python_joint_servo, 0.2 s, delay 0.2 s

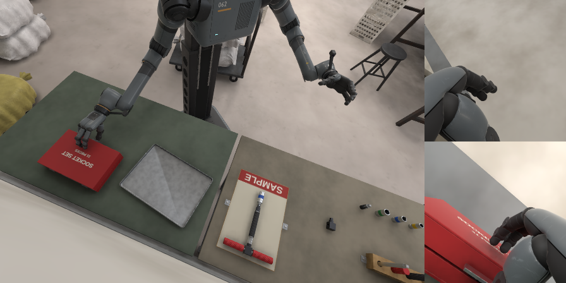R joints -33 4 42 92 2 4 24, 195 -712 51, 39 -52 -76, 46 -60 65, 57, tips 17 10 123, 27 84 125, 6 84 125, -13 40 67. L joints -6 50 -15 108 8 25 125, 559 233 342, 27 -95 17, -93 -31 -20, 96, tips 17 13 122, 29 -106 124, 6 -107 125, -18 -107 121. Torso joints 735. Base. Camera 767 -516 854, -37 32 -87, 49 87 11
right.servo_j([-0.573, 0.072, 0.737, 1.613, 0.031, 0.071, 0.418])
right.gripper.move(0.057)
right.move_thumb(0.017, 0.010, 0.123)
right.move_index(0.027, 0.084, 0.125)
right.move_middle(0.006, 0.084, 0.125)
right.move_ring(-0.013, 0.040, 0.067)
left.servo_j([-0.107, 0.868, -0.256, 1.882, 0.145, 0.431, 2.186])
left.gripper.move(0.096)
left.move_thumb(0.017, 0.013, 0.122)
left.move_index(0.029, -0.106, 0.124)
left.move_middle(0.006, -0.107, 0.125)
left.move_ring(-0.018, -0.107, 0.121)
torso.move(0.735)
base.move(0.000, 0.000, 0.000)

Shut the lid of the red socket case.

right.servo_j([-0.568, 0.072, 0.738, 1.598, 0.036, 0.088, 0.416])
right.gripper.move(0.055)
right.move_thumb(0.016, 0.013, 0.124)
